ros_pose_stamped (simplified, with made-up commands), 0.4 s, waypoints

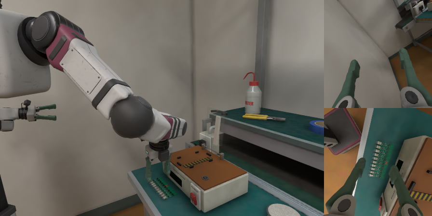R 257 -379 72, 16 14 -98, 73 -69 2, 62. L 466 305 233, 72 -69 -11, -67 -63 -40, 100. Camera -342 -609 458, 93 31 -22, 31 -95 -5
right_pose: {position: {x: 0.2567, y: -0.3791, z: 0.0720}, orientation: {x: -0.912, y: -0.395, z: -0.100, w: 0.034}}
right_gripper: {position: 0.0624}
left_pose: {position: {x: 0.4655, y: 0.3051, z: 0.2331}, orientation: {x: 0.617, y: -0.415, z: 0.658, w: 0.116}}
left_gripper: {position: 0.1000}

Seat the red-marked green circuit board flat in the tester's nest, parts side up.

right_pose: {position: {x: 0.2647, y: -0.3802, z: 0.0162}, orientation: {x: -0.913, y: -0.395, z: -0.100, w: 0.034}}
left_pose: {position: {x: 0.4659, y: 0.3051, z: 0.2329}, orientation: {x: 0.617, y: -0.415, z: 0.658, w: 0.116}}
